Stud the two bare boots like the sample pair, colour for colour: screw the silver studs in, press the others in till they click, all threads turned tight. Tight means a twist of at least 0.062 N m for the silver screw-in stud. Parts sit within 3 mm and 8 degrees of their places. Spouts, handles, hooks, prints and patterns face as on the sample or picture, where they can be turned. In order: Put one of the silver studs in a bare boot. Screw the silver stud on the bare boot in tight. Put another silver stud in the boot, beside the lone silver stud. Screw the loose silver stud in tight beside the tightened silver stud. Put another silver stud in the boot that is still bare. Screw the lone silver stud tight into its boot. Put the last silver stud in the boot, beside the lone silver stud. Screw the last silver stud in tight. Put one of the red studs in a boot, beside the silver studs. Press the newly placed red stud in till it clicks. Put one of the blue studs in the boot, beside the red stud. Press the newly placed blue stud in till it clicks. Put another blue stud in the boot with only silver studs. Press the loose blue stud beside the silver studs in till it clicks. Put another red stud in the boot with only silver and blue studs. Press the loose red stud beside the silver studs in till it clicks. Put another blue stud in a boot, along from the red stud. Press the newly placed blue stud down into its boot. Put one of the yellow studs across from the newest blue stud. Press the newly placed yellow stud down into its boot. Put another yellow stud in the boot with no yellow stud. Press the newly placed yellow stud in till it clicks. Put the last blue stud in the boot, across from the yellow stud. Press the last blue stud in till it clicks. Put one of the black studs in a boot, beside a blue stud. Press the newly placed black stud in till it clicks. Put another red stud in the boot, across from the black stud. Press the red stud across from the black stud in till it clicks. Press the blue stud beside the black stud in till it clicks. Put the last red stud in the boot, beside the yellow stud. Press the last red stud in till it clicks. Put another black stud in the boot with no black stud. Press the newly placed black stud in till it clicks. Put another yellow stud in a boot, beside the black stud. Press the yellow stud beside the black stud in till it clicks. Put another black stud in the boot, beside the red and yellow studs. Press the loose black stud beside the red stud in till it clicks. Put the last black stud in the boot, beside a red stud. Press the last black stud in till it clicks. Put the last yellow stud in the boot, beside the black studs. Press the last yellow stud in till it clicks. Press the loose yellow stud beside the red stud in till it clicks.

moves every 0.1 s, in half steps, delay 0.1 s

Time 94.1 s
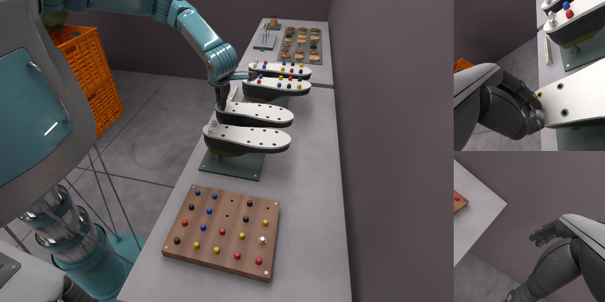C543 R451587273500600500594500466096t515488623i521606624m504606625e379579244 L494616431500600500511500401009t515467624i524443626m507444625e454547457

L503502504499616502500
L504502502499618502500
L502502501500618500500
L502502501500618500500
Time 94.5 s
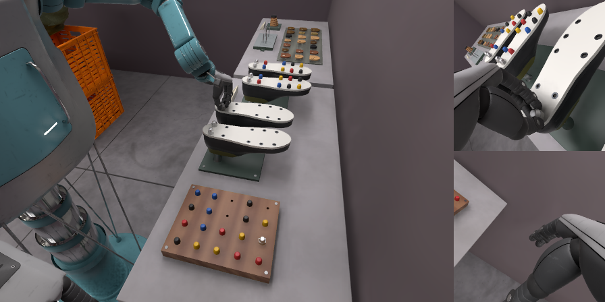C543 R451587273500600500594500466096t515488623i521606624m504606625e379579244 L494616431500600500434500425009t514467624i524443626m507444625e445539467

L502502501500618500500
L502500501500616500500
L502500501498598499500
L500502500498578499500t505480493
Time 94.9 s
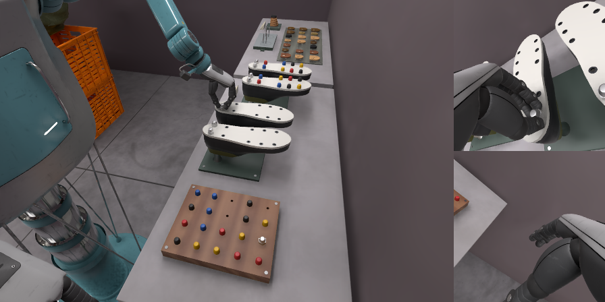C543 R451587273500600500594500466096t515488623i521606624m504606625e379579244 L495616431500600501400500499008t514467624i525443626m507444625e432528476

L500502500499568502500
L500502500499560502500
L500502500500548500500
L500502500500538500500
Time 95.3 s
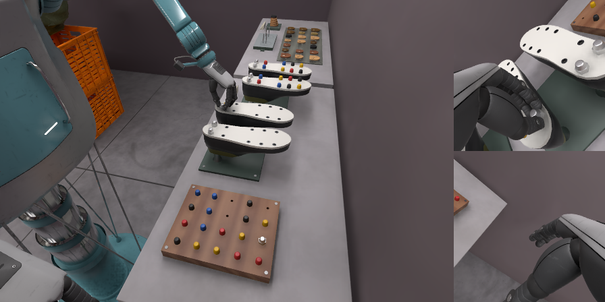C543 R451587273500600500594500466096t515488623i521606624m504606625e379579244 L495616431500600500410500544009t515467624i525442626m507444625e429524477

L500502500500536500500
L500502500500536500500
L500502500500536500500
L500502500500538500500
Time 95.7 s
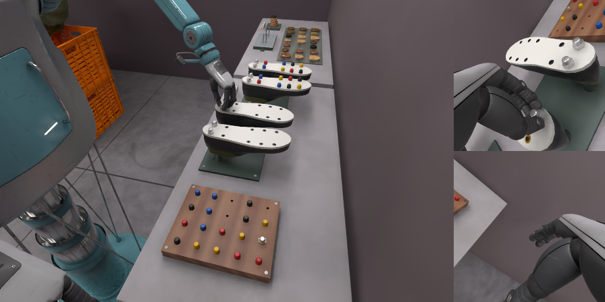C543 R451587273500600500594500466096t515488623i521606624m504606625e379579244 L495616431500600500425500566008t515466624i525442626m507444625e430524477

L500502500500546500500
L500502500500556500500
L499500497500564500500i496513495m499505498
L499502497500572500500
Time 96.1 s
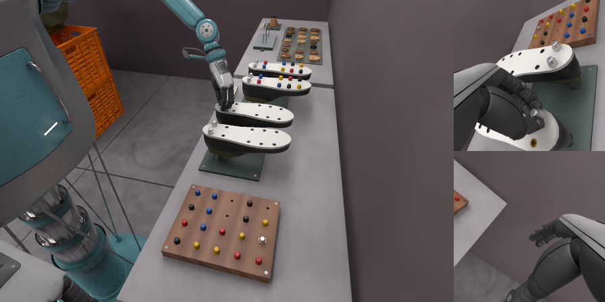C543 R451587273500600500594500466096t515488623i521606624m504606625e379579244 L495616431500600500452500588008t515466624i525442626m507444625e432527476

L499502497500590500500
L499502497500608500500e557550460
L498502499500618500500
L498502499503620499500
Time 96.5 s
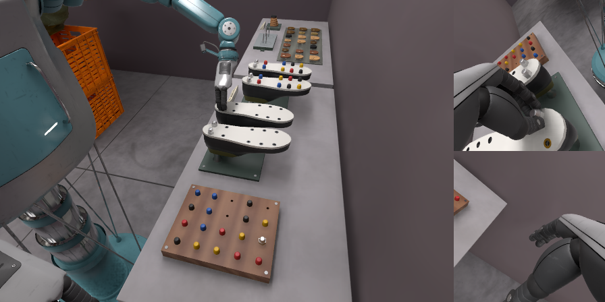C543 R451587273500600500594500466096t515488623i521606624m504606625e379579244 L495616430500600499528501596009t516467624i523442626m506444625e444538468

L498502499503618499500
L498502499502618501500
L497502501502618501500e552514441
L497502501503618499500
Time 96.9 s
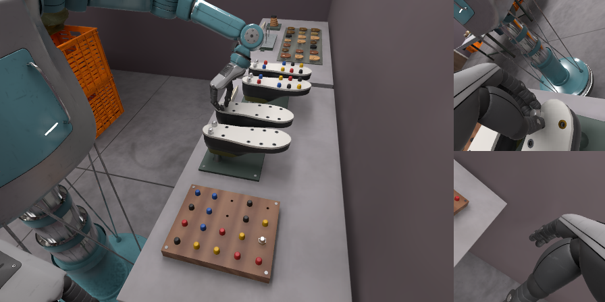C543 R451587273500600500594500466096t515488623i521606624m504606625e380579244 L494617430500600499586501551009t516467624i523442626m506445625e454544459

L497502501503618499500
L497502501503616499500
L499502502503604499500
L499500502503584499500e504490497
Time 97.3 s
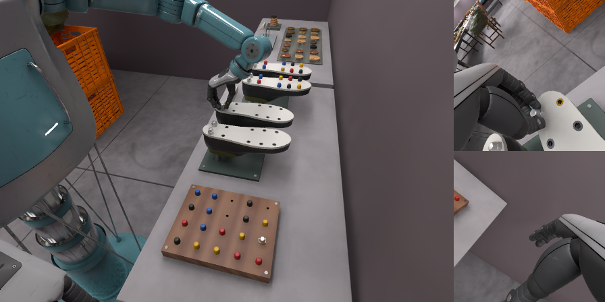C543 R451587273500600500594500466096t515488623i521606624m504606625e380579244 L494616430500600499596500471009t516467624i523442626m506445625e460544451

L499500502503548499500
hold
Lt502480493m500503499
hold
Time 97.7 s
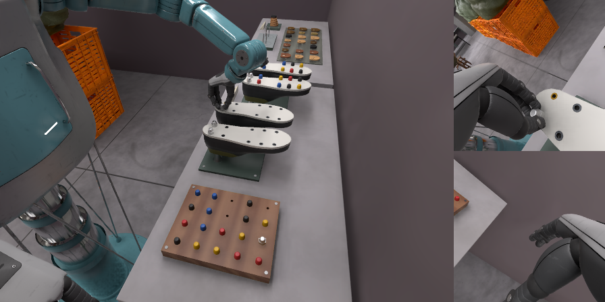C543 R451587273500600500594500466096t515488623i521606624m504606625e379579244 L494616430500600500583500445009t516467624i523442626m506445625e461543451

Lt501482493i499512495
Lt501492498i500506498m500502499
Lt501500500i499500500m500500499
Lt501501500i499499500m500499500
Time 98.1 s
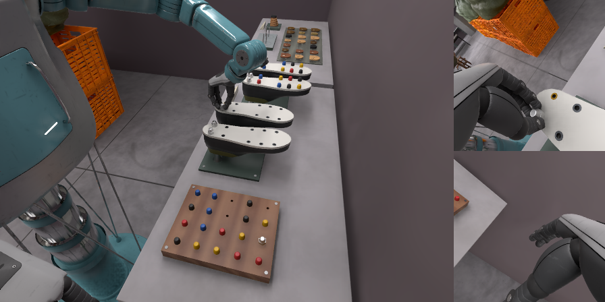C543 R451587273500600500594500466096t515488623i521606624m504606625e379579244 L494616430500600500583500445010t515467624i524442626m507444625e461543451

L499502502500500500500t501501500i499498500m500498500
Lt501501500i500497500m500497500
L502500501t501503500i499496500m500496500
L502500501t500503500i500496500m500494500
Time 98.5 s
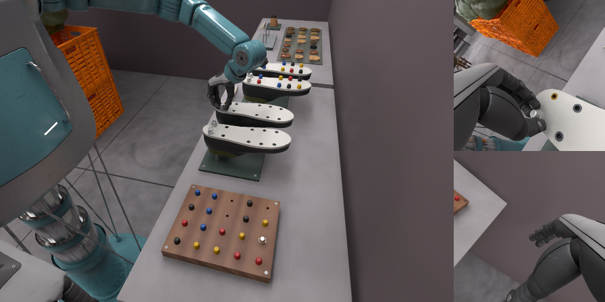C543 R451587273500600500594500466096t515488623i521606624m504606625e379579244 L494617430500600500583500445016t516471625i523438626m507441625e460543451

Li501497499
Lt499500499i501499499
Lt499498500
L500496500500474500500
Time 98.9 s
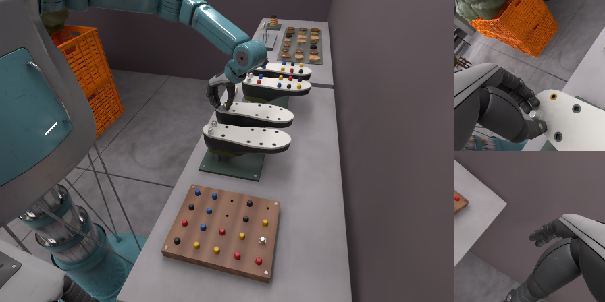C543 R451587273500600500594500466096t515488623i521606624m504606625e379579244 L494617431500600500583500445021t516472624i523436625m507437625e461543451

L503492499500440500500
L504494502500410500500i501500500
L502498501500394500500
L502500501500386500500
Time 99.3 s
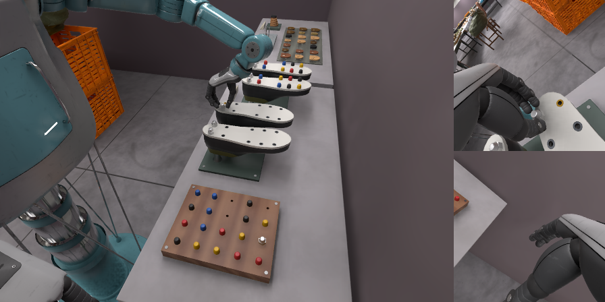C543 R451587273500600500594500466096t515488623i521606624m504606625e379579244 L495616430500600500599500490019t515470625i524436625m507436625e460544451

L499500502500384500500e469490540
L499500502500384500500
L499500502500382500500
L500500500498382499500
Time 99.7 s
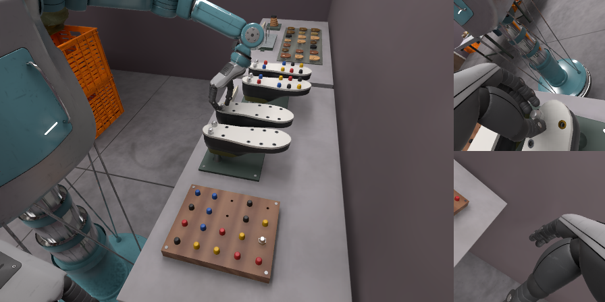C543 R451587273500600500594500466096t515488623i521606624m504606625e379579244 L495616431500600500574500567019t515470625i524436625m507436625e454543458

L499498502498384499500
L499498502500384500500
L498500499500384500500
L496500498499400497500
